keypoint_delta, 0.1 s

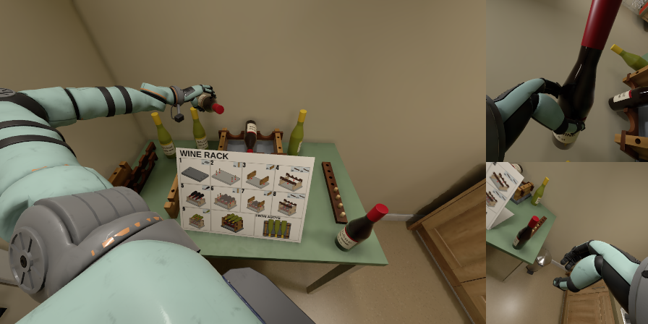R 418 286 2, 0 100 0, 33 0 94, 26, tips 12 20 105, 20 59 105, 6 59 105. L -141 345 631, 34 80 49, -65 58 -50, 51, tips 14 -9 105, 20 -74 105, 5 -73 105. Base. Head 42 46. Camera 639, -1 73 68, 100 2 0

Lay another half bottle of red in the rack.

R500500499499500497502500505t500499500m500501500 L522517504493491514486515488t502469492i499514499m500514498 B500500500 E500500
